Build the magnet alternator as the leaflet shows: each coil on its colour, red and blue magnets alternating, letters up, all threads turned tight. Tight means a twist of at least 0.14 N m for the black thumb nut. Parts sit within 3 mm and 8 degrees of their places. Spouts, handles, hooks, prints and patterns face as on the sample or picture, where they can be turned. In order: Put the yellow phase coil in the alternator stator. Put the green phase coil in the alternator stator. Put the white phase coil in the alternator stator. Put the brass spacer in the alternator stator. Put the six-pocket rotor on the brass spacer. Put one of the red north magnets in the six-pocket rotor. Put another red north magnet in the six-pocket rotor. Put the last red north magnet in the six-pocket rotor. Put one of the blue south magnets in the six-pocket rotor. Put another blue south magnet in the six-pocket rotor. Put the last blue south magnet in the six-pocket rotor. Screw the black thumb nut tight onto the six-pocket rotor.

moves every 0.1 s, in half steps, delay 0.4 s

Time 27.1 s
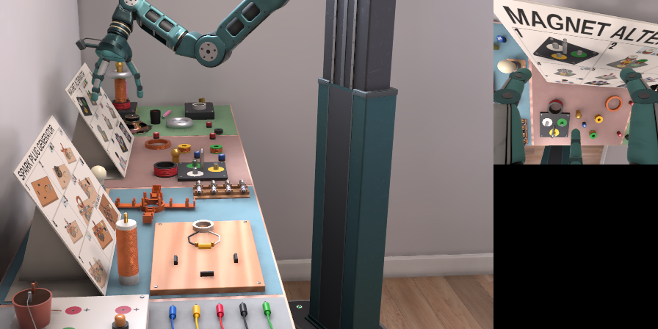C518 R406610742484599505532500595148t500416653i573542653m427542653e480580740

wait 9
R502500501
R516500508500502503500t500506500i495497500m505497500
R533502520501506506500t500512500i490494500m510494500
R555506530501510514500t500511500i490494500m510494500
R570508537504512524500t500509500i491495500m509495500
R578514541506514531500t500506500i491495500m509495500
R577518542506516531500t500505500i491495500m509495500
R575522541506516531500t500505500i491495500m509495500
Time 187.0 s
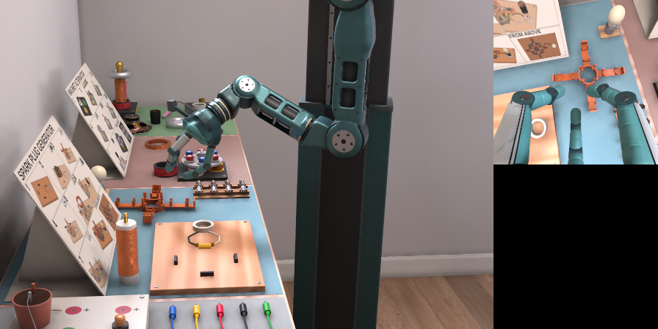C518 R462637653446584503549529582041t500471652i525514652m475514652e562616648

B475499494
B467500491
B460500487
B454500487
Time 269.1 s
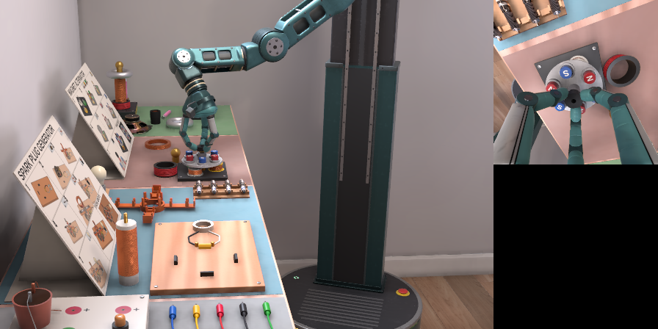C518 R470648733501600500433500574022t500478651i514508650m483510650e521583766

R501498498500614500500m532481475
R500498497500614503500m532481475
R500498497500610503500
R498496496500586503500
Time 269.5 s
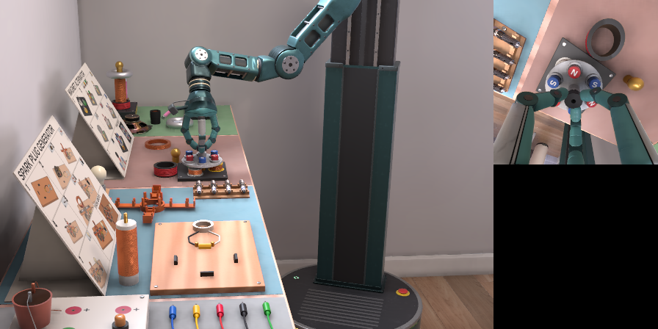C518 R471648734501600501507499600022t500478651i514508650m483510650e534597771

R495498496500556503500
R495496496500528503500
hold
hold
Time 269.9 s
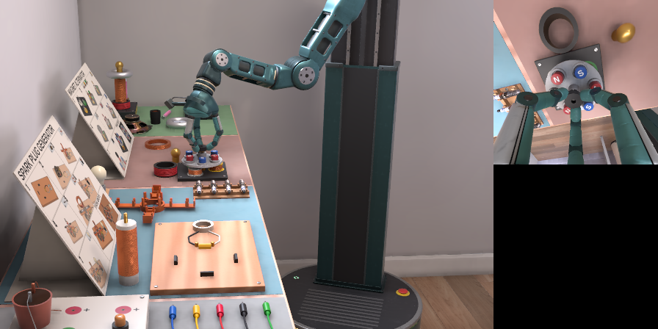C518 R471648734501600500573499568022t500478651i514508650m483510650e544603770

R498500499500500500500
hold
R498500499
hold
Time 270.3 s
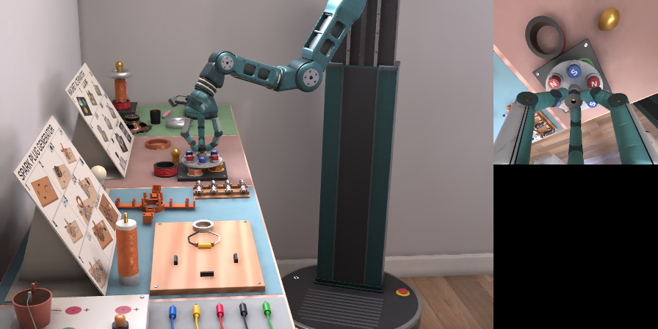C518 R471648734500600500581500558022t500478651i514508650m483510650e545604769

R500500500500500500500
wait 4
R498500499t500515493i483490490m518489490
R495498496t500501500i499500500m501500500
R494496495502498501500t500499500i501500500m499500500
Rt500498500i501500500m499500500
Ri500500499m500500499
hold
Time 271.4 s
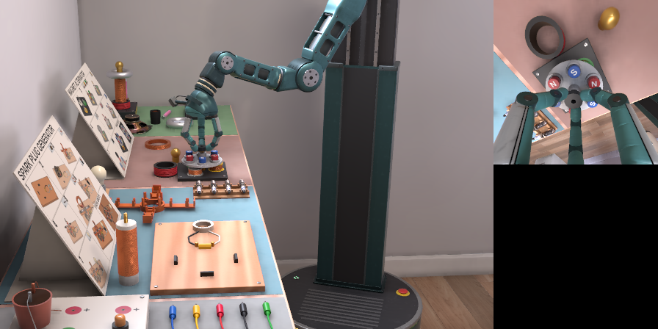C518 R471648734500600500581500558023t500477651i515509650m482510651e545604769

hold
Rt500501500m502499499
Ri498499499
hold
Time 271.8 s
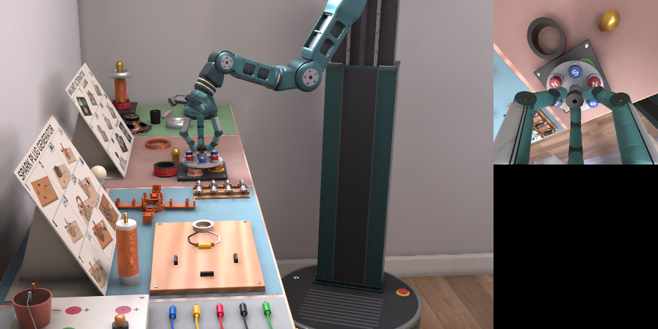C518 R471648733500600500581500559028t500476651i518510650m479512651e545603769

Rm503498499
R498500499500476500500t500501500i496498498m504498498
R500500500500434500500m505497498
R497500500500400500500
R497500500500388500500i496497498
R497498500498386499500
R498498499498386499500i495497498m504498498
R498500499500386500500t500501499
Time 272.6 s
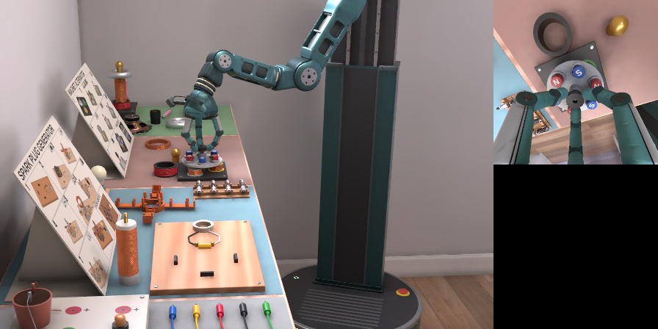C518 R471648733500600501559500580027t500477651i517510650m481511650e541602770

R500500500500386500500t500502499m505497498
R500498500500402497500t500509497i490494496m511494496
R500498500500432497500t500520491i477487486m523486487
R500500500501462498500t500529484i467481475m533481476
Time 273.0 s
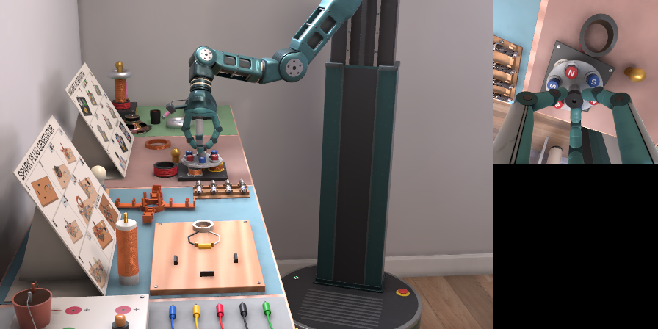C518 R471648733499600500482500598026t500477651i517510650m481511650e529593769

R502498501500484500500t500523488i473485481m527484482
R502498501t500519491i478487486m522487487
hold
Ri478487485m522487486
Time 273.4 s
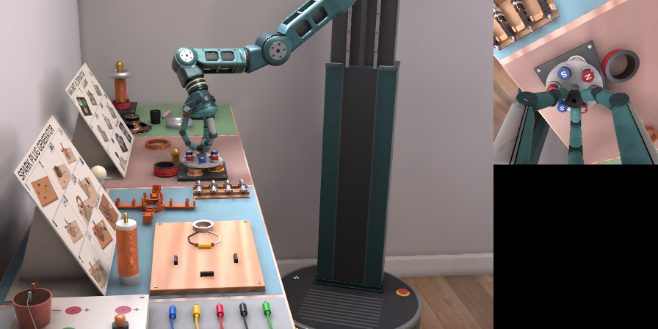C518 R470648733500600500428500570023t500478651i515509650m482510650e520581765

R500500500500524500500
R499500502502568501500
R500500503502600501500
R502500501500612500500t500522489i475485482m526485483
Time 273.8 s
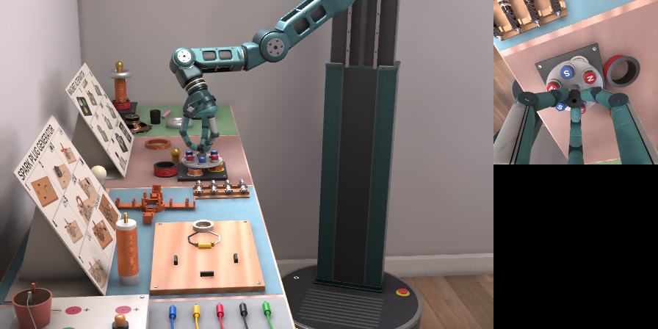C518 R471648733500600499426500567023t500478651i515509650m483510650e520581765

R500500500500614500500t500525486i472483478m529483479
R500500500500614500500t500527484i469482475m532481476
R500500500499612502500
R500500497499612502500
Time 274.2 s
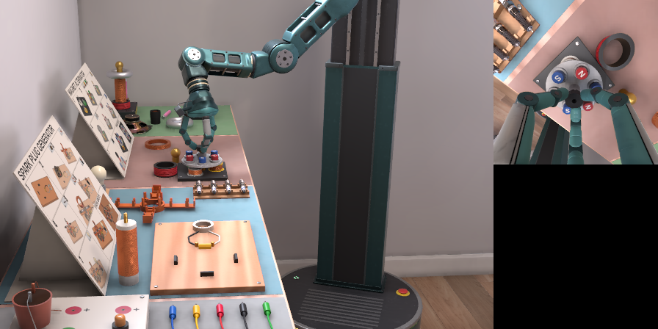C518 R471648733500600501479499598023t500478651i515509650m483510650e530593769

R497498497499596502500
R497498497499568502500
R495498496502540501500
R495498496
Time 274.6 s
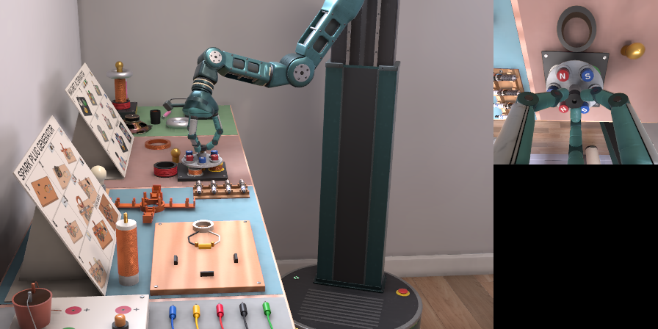C518 R471648733500600500557500582022t500479650i515509650m483510650e542602770

hold
hold
R498500499500500500500
hold
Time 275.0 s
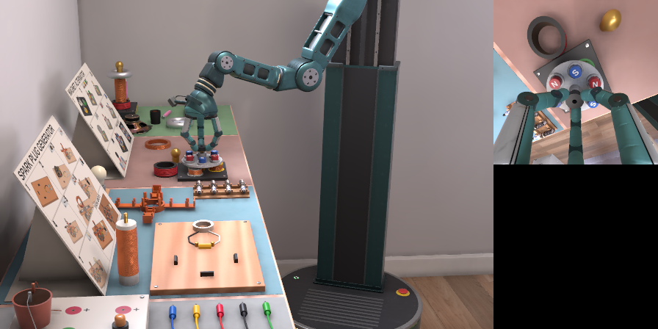C518 R471648733500600500581500558022t500479650i515509650m482510650e545604769

hold
hold
R500500500500500500500
hold
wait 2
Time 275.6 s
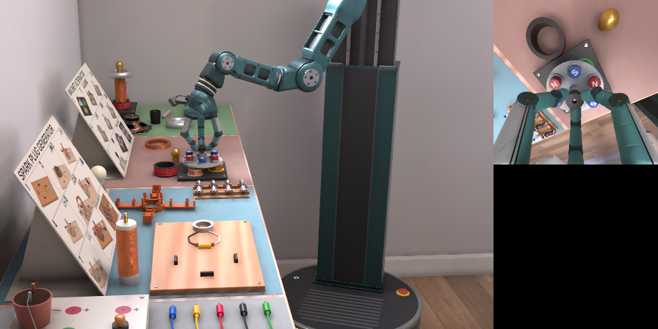C518 R471648733500600500582500558022t500479650i515509650m483510650e545604769

R500500500500500500500
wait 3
Rt500521489i473485481m527485482
R498498499t500508496i489494494m511494494
R495498496500498500500t500499500i500500501m500500501
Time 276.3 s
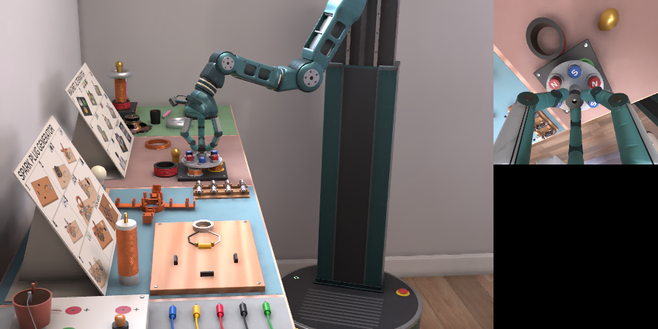C518 R471648733499600500582500557022t500479650i515509650m483510650e545604769

Rt500499500i501500500m499500500
R497498497500498500500t500498500i501500500m499501500
R497500497i500500499
hold
Rt500501500
Rm502499499
hold
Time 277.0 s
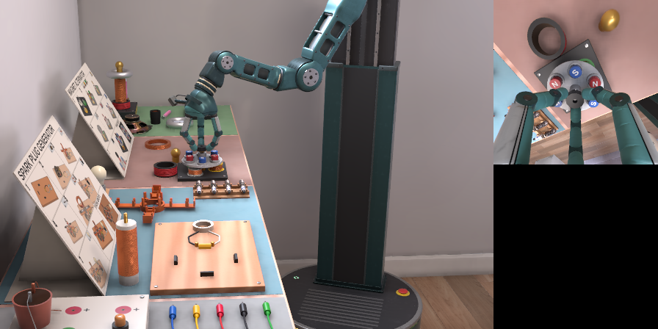C518 R471648733500600500581500558028t500477650i518510651m480512651e545603769

Ri498499499
R500500500500496500500t500501500i497498499m503498499
R500500500500460500500
R500500500500416500500m504498499
R497500500500392500500i497498499
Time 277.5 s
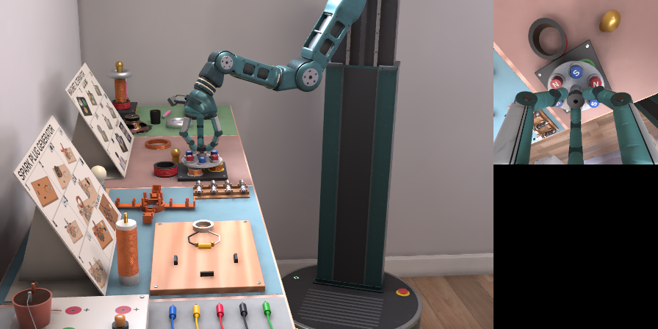C518 R471648733500600500581500559028t500477650i518510651m479512651e544603769

R497500500498386499500i496498498m503498499
R497500500498386499500m503498498
R499500502500386500500
R499500502500388500500m504498498
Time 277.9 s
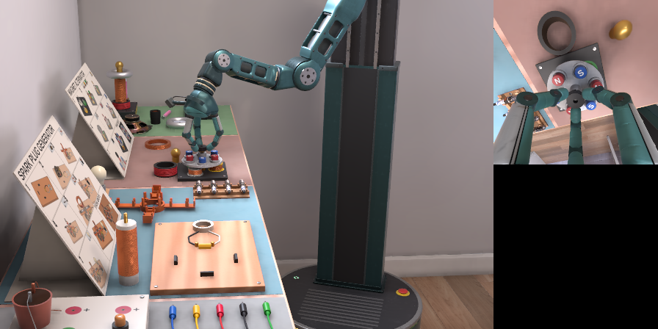C518 R471648733500600501552500585026t500478651i518510650m481511650e540601770

R499500502500390500500i498499500m502499500
R499500502501414498500t500512495i485491492m516491492
R500500500501444498500t500524488i472484481m528484482
R502500501501472498500t500528484i468481474m533481475
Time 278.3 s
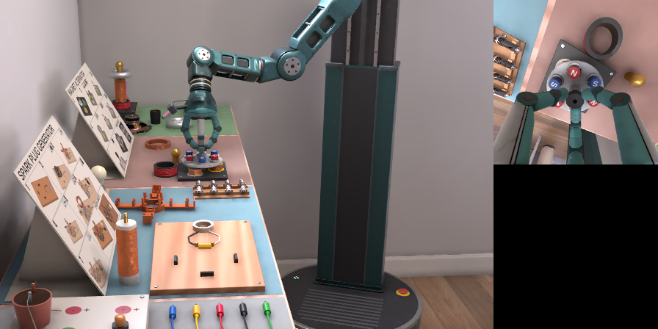C518 R471648733499600500473500596026t500478651i517510650m481511650e528591769

Rt500522488i473484481m528484481
Rt500518491i478487486m522487486
hold
R499500502500504500500
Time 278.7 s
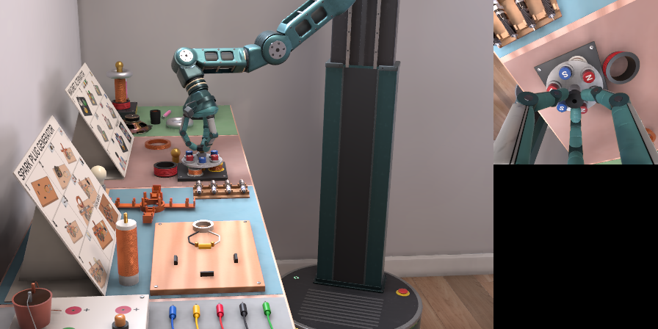C518 R471648733500600499427500569022t500479650i515509650m482510650e520581765

R499500502502540501500t500521489i474485482m526485483
R499502502502584501500i475485482
R499500502500608500500
R499500502500614500500t500524487i472484479m529483480
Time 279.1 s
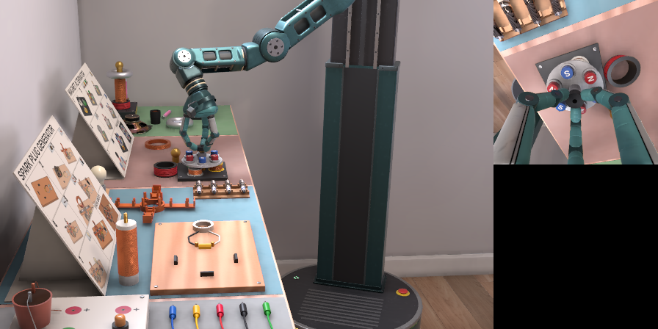C518 R471648733500600500427501568022t500479650i515509650m482510650e520581765

R500502500500614500500t500526484i469482475m532481476
R500500500499614502500
R500500500500614503500
R500500500502610501500t500521489i474485482m527484482
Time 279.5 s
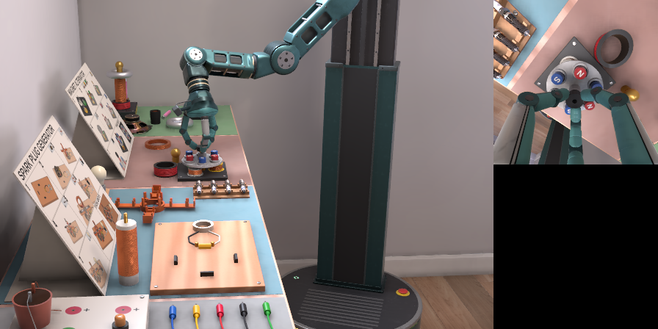C518 R471648733501600501487500599022t500480650i515509650m482510650e531594770

R498500499499586502500t500508497i489494495m511493495
R497500497499550502500t500499500i500500501m500500501
R498500499500486500500t500498500i501500500m499500500
R498502499501426498500
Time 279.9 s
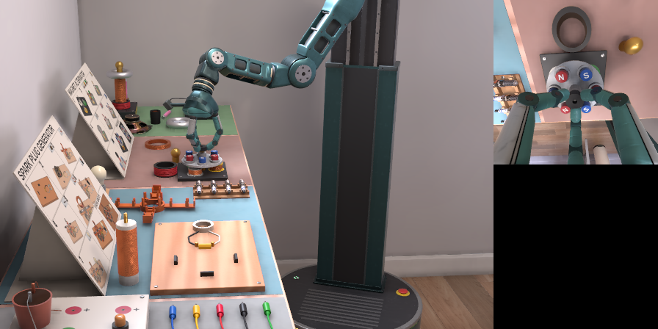C518 R471648733500600501563499578022t500480650i515509650m482510650e542602770

R498502499501392498500
R498502499500382500500
R498500499498382499500
R500500500498382499500t500501500
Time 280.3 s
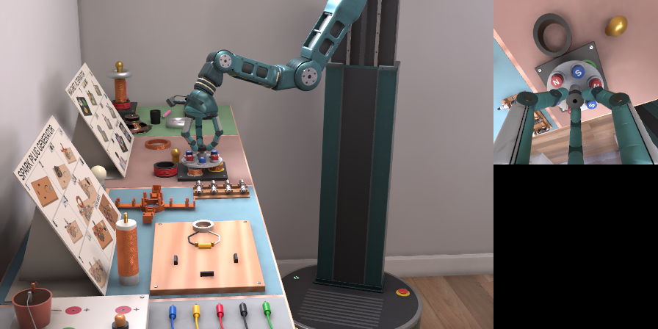C518 R471648733500600501562500579027t500477650i517510651m480512651e542602770

R500500500498382499500m502499499
R500500500498384496500t500496502i502501502m497502502
R503500500498408496500t500496502i500500502
R504498498498444496500
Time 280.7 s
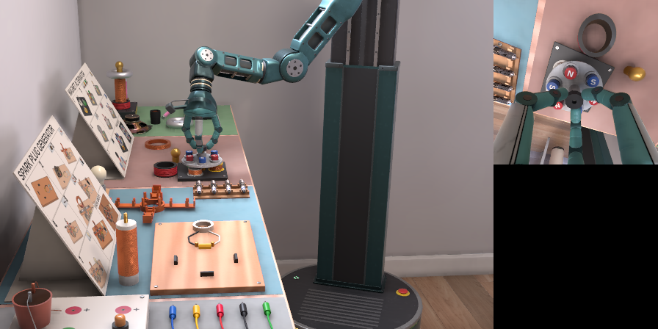C518 R470648733499600501484499599027t500477650i517510650m480512651e531594770

R504498498498512499500t500499500i500500501m499500500
R503498500500574500500t500512496i488493494m514492494
R504502501500608500500t500502500i499500500m501499500
R503498500500614500500t500503501i501501501m502499501
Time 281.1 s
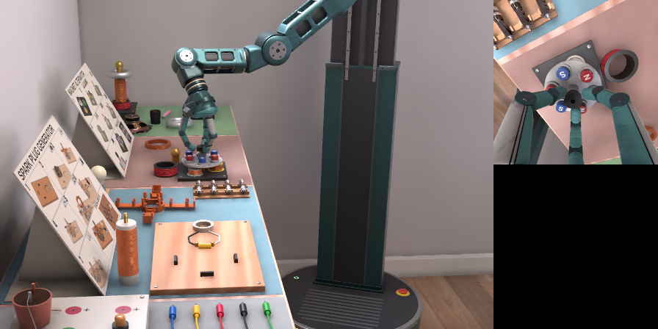C518 R470649733500600500428500570032t500473652i517510652m477513652e520582766

R503498500497614500500t500508497i488493494m511494495
R501500498499614502500t500521489i473484481m527485483
R501500498500616500500t500529482i464479469m536479472
R500500497500612500500i465480471m535480473
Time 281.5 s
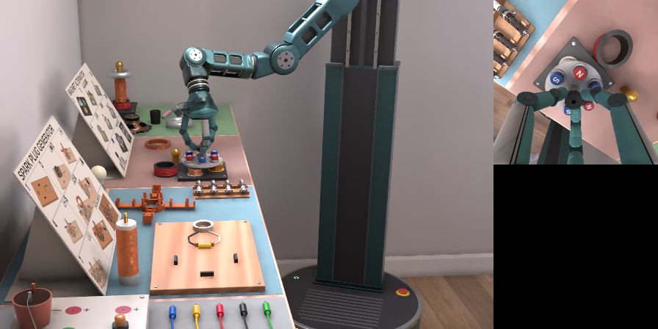C518 R470648733500600501486499599027t500476652i516509652m479512652e531594770

R500498497499586502500
R498496496499556502500t500526484
R498498496499528502500
hold
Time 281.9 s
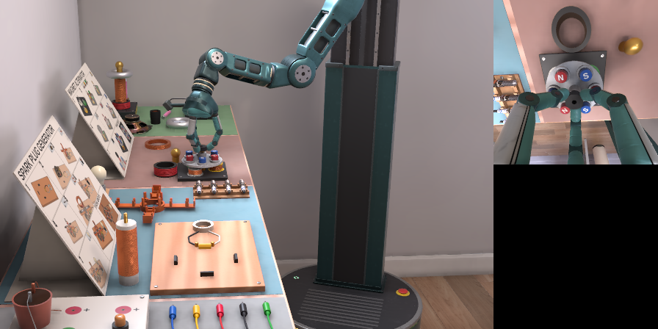C518 R471649733501600501563499578022t500480651i514508651m482511651e542602770

hold
R500500500500500500500
hold
hold
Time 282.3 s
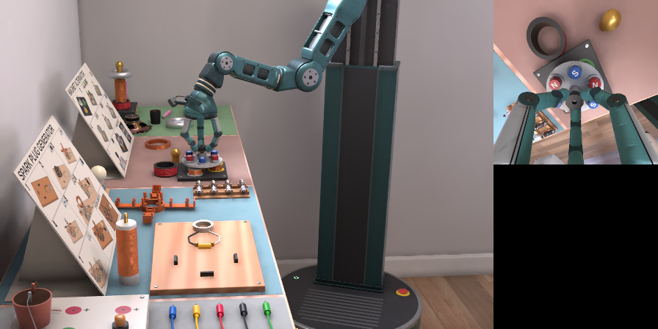C518 R471649734500600500581501558022t500480650i514508651m482511651e545604769

hold
R500500500
hold
hold
hold
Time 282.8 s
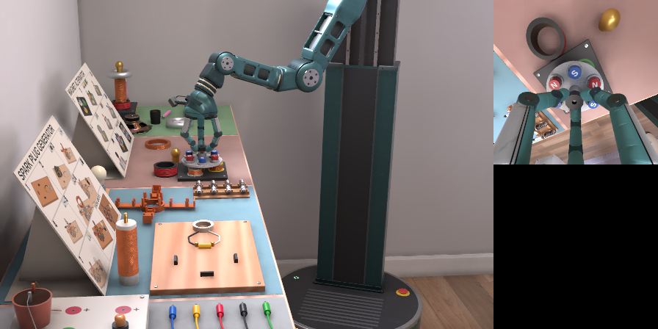C518 R471649734500600500581500558022t500480650i514508651m482511651e545604769

hold
R498498499t500514493i481489488m519489489
R498498496t500501500i499500500m501500500
R497496495t500499500i501500500m499500500
Rt500498500i501500500m499501500
Rt500498499i500500499m499500499
Rt500497500i501500499m499501499
Rt500499500
hold
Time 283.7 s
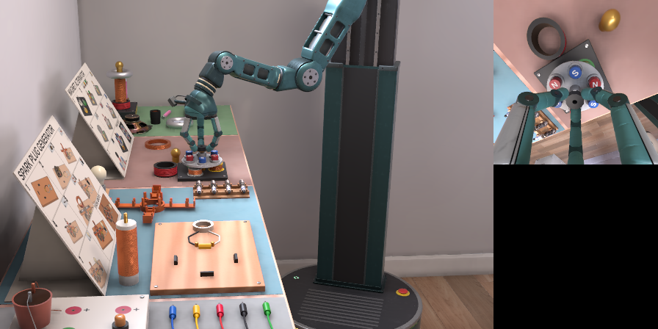C518 R471648733500600500581500558027t500478651i517510652m479512652e545604769

Rt500501500
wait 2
R502502501501454498500t500501500i498499499m501500500
R502502501503408500500i497498499
R497498500500388500500m501499500
R498498499498388499500t500501500
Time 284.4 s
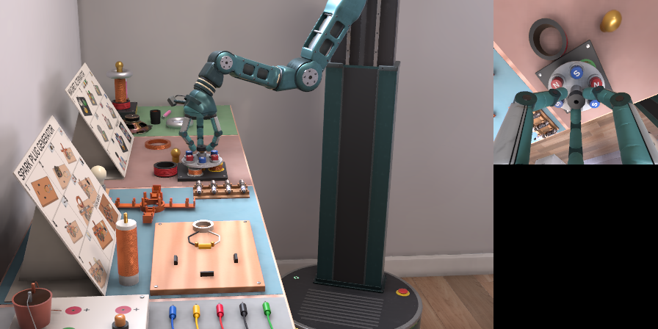C518 R470648733500600499581501558030t500477651i519511651m478513651e545603769

R498498499498386499500
R498500499499386502500
R498500499499386502500
R500500500500392500500t500497501i502501501m499500501
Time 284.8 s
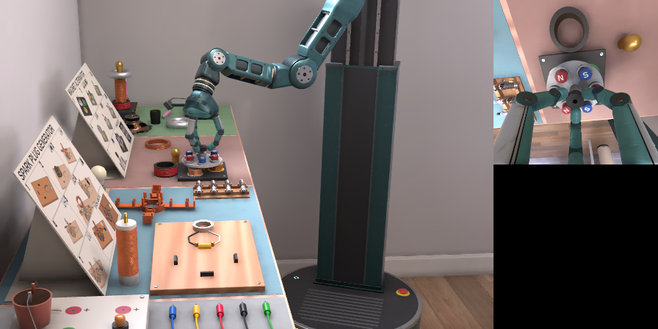C518 R471648733500600501532499595028t500477651i517510651m479512651e537599770

R500498500500418497500m501499502
R503498500498448499500t500497501i503502501
R503500500500474500500i502501501m503498501
Rm505497500
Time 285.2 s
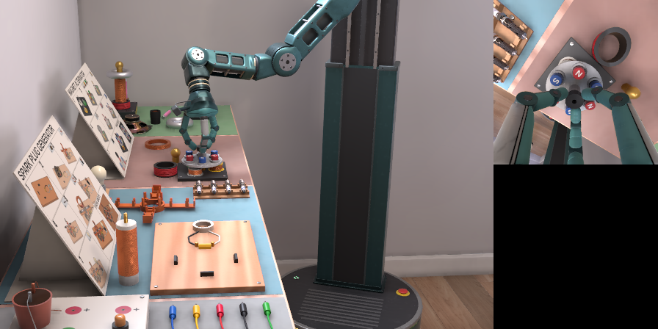C518 R470648733499600500452500588028t500477651i517510651m479512651e524587767

Rt500505499i494496498m507496497
Rt500518493i478487488m522488487
R498500499t500528485i466481475m533481474
Rt500528483i464479471m536479470
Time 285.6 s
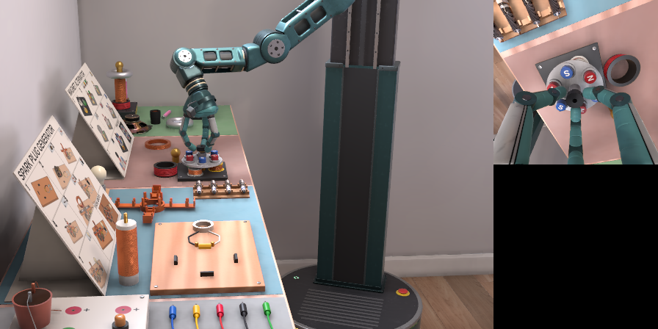C518 R471648733500600500426500567031t500474652i519511652m480511653e520581765

R498498499500524500500t500523487i470483477m531482476
R498498499500568500500i469482477
R498498499499600502500t500525486i468482475m533481474
R498498499499612502500t500526484i466481472m535480471
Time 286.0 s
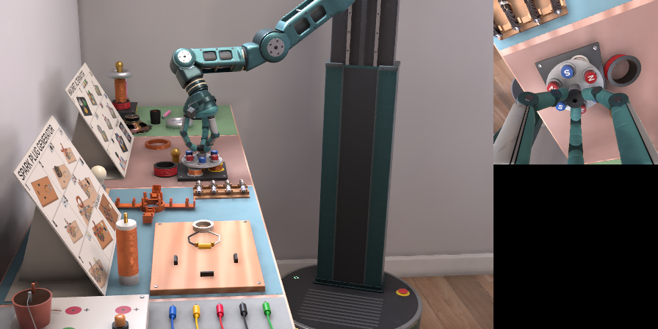C518 R471648733500600500426500567022t500479651i516509651m484509651e520581765

R498498499499614502500
R498498499502614501500t500526485
R498498499502614501500
R497498497499614502500
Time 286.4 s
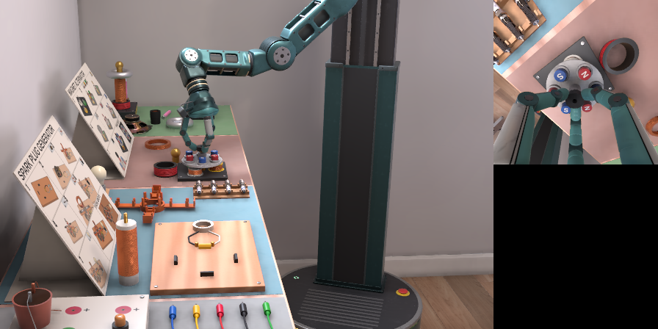C518 R471649733500600500468500595022t500479650i516509651m484509651e530593770

R497496497499596502500
R496496499500568503500
R494496498500538503500
R494496498500516503500
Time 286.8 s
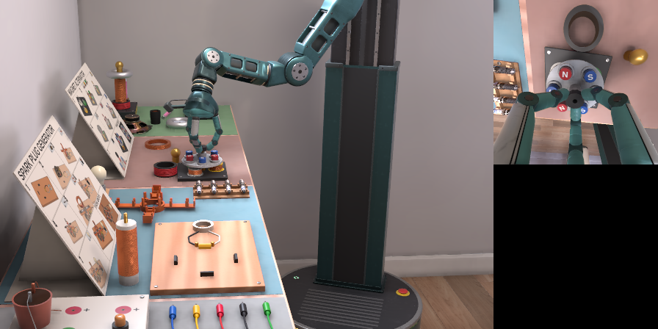C518 R471649733501600501548499587022t500479650i516509651m484509651e542602770

hold
hold
R498500499500500500500
Ri465481472
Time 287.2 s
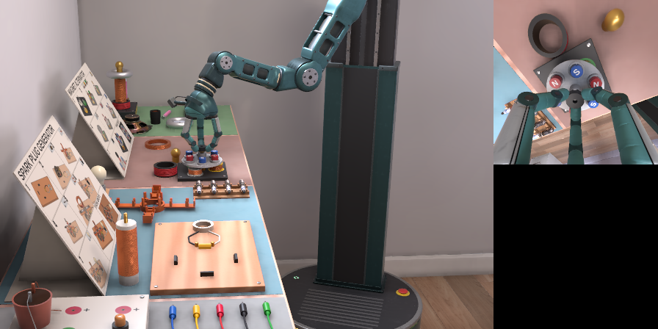C518 R471649733500600500581500559022t500480650i516509651m484510651e545604769

Ri465481472
Ri465482472
R500500500500500500500i465482472
Ri465482472
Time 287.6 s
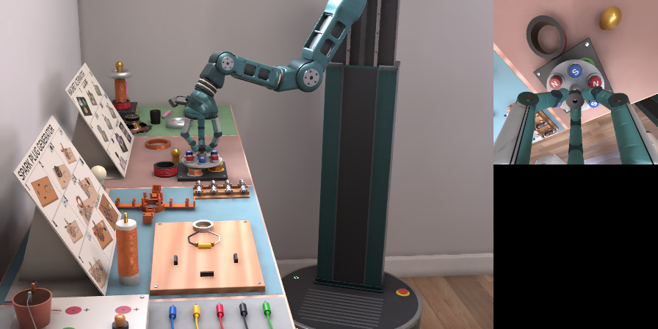C518 R471649733500600499582501558022t500479650i516509651m484509651e545604769

Ri465482472
Ri465482472
R500500500500500500500i465482472
Ri465482472m535481471
Ri465482472m535481471
Ri465482472
Ri465482472m535481472
R498498499t500515493i478489487m522488487
R496496499503498500500t500501499i498499499m502499499
